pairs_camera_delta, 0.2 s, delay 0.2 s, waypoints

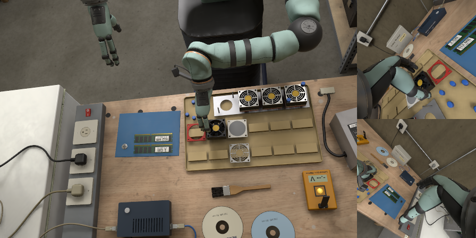R -156 -185 838, 20 38 90, -3 92 -38, 81, tips 13 -10 103, 18 89 104, 3 90 105. L 81 -6 1021, 22 38 90, -1 -92 40, 65, tips 13 -1 104, 18 -78 105, 3 -78 106. Camera 1900, -20 -38 -90

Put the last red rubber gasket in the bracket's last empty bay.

R: position x=+1 y=+0 z=+0 rotation rx=-0.1 ry=+0.0 rz=+0.0 | L: position x=-30 y=+36 z=+34 rotation rx=-0.7 ry=-0.5 rz=+0.9 grip=+1 thumb thumb_x=+0 thumb_y=-1 thumb_z=+0 index index_x=+0 index_y=+1 index_z=+0 middle middle_x=+0 middle_y=+1 middle_z=+0
